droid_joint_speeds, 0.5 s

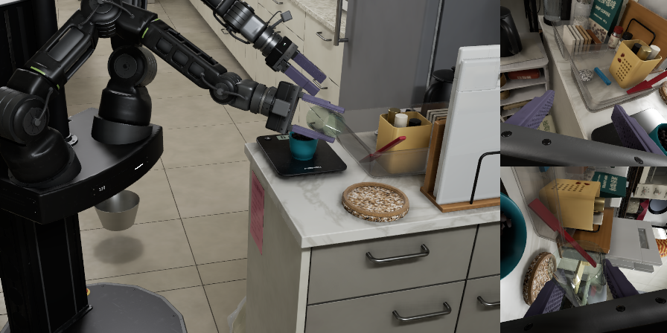R joints -88 71 -62 101 42 -19 78, 655 166 1064, 97 18 -18, 11 37 92, 57. L joints 19 -17 1 135 97 -8 66, 513 385 1065, 78 20 -59, 25 -97 0, 92. Torso joints 531. Camera 1137 -1082 1636, -43 78 -46, 87 50 2

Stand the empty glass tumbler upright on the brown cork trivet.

[0.35, -0.25, 0.21, -0.24, 0.08, 0.28, 0.18, 0.55, 0.00, 0.00, 0.00, 0.00, 0.00, 0.00, 0.00, 0.17, 0.000]
